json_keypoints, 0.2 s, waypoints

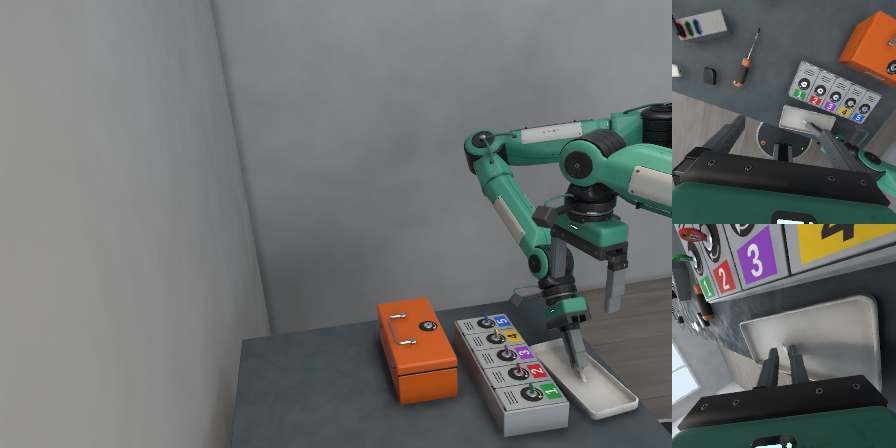R 465 -20 34, 12 63 -76, -15 -75 -65, 16. L 579 109 305, 0 0 -100, 0 -100 0, 110. Camera 1120 729 763, -22 -90 -38, -95 29 -11
{"right": {"points": [450.5, -96.1, 125.4, 467.8, -6.5, 45.4, 462.3, -33.4, 22.2]}, "left": {"points": [579.5, 108.7, 424.6, 579.2, 43.8, 304.5, 579.1, 173.8, 304.6]}}

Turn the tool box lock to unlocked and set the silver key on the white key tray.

{"right": {"points": [447.7, -109.7, 132.7, 465.1, -20.2, 52.7, 459.6, -47.0, 29.5]}, "left": {"points": [579.2, 108.4, 424.6, 579.1, 43.5, 304.6, 579.0, 173.5, 304.7]}}
